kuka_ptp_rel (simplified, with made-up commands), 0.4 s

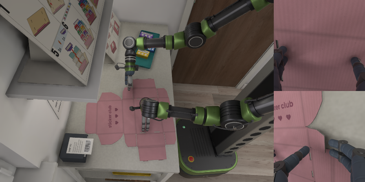R joints 9 32 46 60 -90 72, 641 -166 861, 6 36 -93, 2 -93 -36, 40, tips 0 -29 145, 12 27 147, -12 28 147. L joints -15 20 64 39 -76 98, 566 21 816, 0 1 -100, 0 -100 -1, 126, tips 0 76 145, 12 -74 146, -12 -74 146. Torso joints 709. Base. Camera 712 508 1823, -10 -55 -83, -99 8 7

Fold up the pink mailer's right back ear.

R: PTP_REL {A1 1.21, A2 2.65, A3 -10.33, A4 3.00, A5 2.29, A6 -9.71}
L: PTP_REL {A1 -0.03, A2 0.05, A3 -0.09, A4 -0.01, A5 0.03, A6 0.01}
L: GRIP(118.2)
L: SET_thumb({thumb_x 0.0, thumb_y -1.1, thumb_z 1.4})
